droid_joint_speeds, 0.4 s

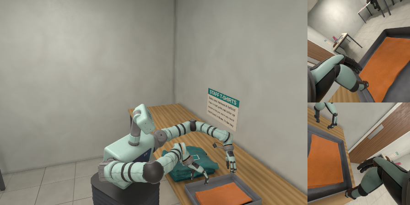R joints 123 31 -81 107 99 -102 131, 476 85 195, 9 1 -100, 99 12 9, 61, tips 12 3 105, 18 76 105, 3 76 105. L joints 70 88 -50 93 131 -65 -10, 573 340 153, 5 -5 -100, -70 71 -7, 32, tips 12 -17 104, 18 -62 105, 4 -62 105. Torso joints 163. Base. Camera 832 -830 960, -56 77 -31, 81 58 -1

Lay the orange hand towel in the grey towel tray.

[-0.15, 0.55, 0.18, 0.33, -0.01, 0.05, -0.37, 0.13, 0.000, -0.006, 0.000, 0.000, 0.011, 0.000, 0.000, 0.011, 0.000, 0.20, 0.10, 0.02, 0.23, -0.08, -0.07, 0.46, 0.47, 0.000, 0.012, 0.000, 0.000, -0.011, 0.000, 0.000, -0.011, 0.000, 0.001, 0.000, 0.000, 0.000]
